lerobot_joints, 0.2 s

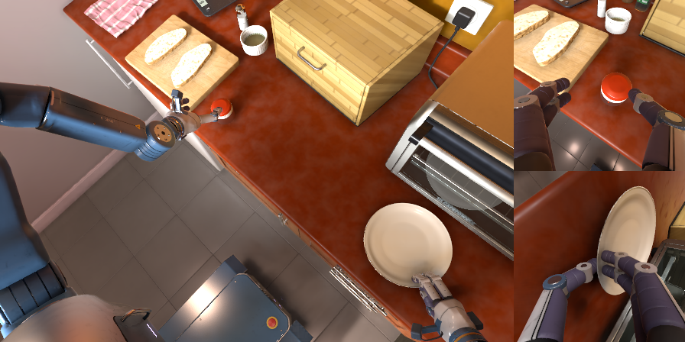R joints 126 35 90 44 -35 -124, 618 -294 18, 37 56 -74, 41 62 67, 0, tips 0 -6 144, 12 10 146, -12 10 146. L joints 146 34 124 -146 -45 -133, 584 406 97, 67 37 -64, 48 -88 0, 82, tips 0 50 146, 12 -49 147, -12 -49 147. Torso joints 763. Camera 431 -123 830, 15 35 -92, 69 -71 -15
{"right_j1.pos": 126.0, "right_j2.pos": 34.6, "right_j3.pos": 89.8, "right_j4.pos": 43.5, "right_j5.pos": -35.2, "right_j6.pos": -123.6, "right_grip.pos": 0, "right_thumb_x.pos": 0.0, "right_thumb_y.pos": -6.3, "right_thumb_z.pos": 143.8, "right_index_x.pos": 11.5, "right_index_y.pos": 9.8, "right_index_z.pos": 146.1, "right_middle_x.pos": -11.5, "right_middle_y.pos": 10.0, "right_middle_z.pos": 146.4, "left_j1.pos": 146.2, "left_j2.pos": 33.8, "left_j3.pos": 124.0, "left_j4.pos": -146.3, "left_j5.pos": -44.5, "left_j6.pos": -132.6, "left_grip.pos": 65, "left_thumb_x.pos": 0.0, "left_thumb_y.pos": 50.4, "left_thumb_z.pos": 145.5, "left_index_x.pos": 11.5, "left_index_y.pos": -49.0, "left_index_z.pos": 146.8, "left_middle_x.pos": -11.5, "left_middle_y.pos": -48.9, "left_middle_z.pos": 146.9, "t1.pos": 762.8}

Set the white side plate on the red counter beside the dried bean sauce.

{"right_j1.pos": 125.7, "right_j2.pos": 35.1, "right_j3.pos": 89.6, "right_j4.pos": 45.0, "right_j5.pos": -35.9, "right_j6.pos": -124.9, "right_grip.pos": 0, "right_thumb_x.pos": 0.0, "right_thumb_y.pos": 15.6, "right_thumb_z.pos": 129.5, "right_index_x.pos": 11.5, "right_index_y.pos": -10.4, "right_index_z.pos": 135.7, "right_middle_x.pos": -11.5, "right_middle_y.pos": -11.7, "right_middle_z.pos": 135.6, "left_j1.pos": 146.2, "left_j2.pos": 33.5, "left_j3.pos": 124.0, "left_j4.pos": -146.2, "left_j5.pos": -44.4, "left_j6.pos": -132.4, "left_grip.pos": 66, "left_thumb_x.pos": 0.0, "left_thumb_y.pos": 50.7, "left_thumb_z.pos": 145.5, "left_index_x.pos": 11.5, "left_index_y.pos": -50.2, "left_index_z.pos": 146.9, "left_middle_x.pos": -11.5, "left_middle_y.pos": -49.3, "left_middle_z.pos": 146.9, "t1.pos": 762.6}
